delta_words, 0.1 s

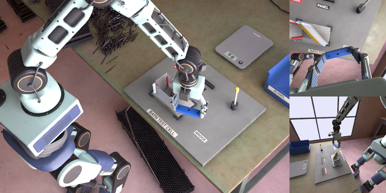R 54 1149 725, 1 100 0, 92 -1 -38, 91. Camera 1290, -8 82 57, 100 9 0

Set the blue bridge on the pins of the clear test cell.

R left 22 up 17 away 42 ccw 20 close 10
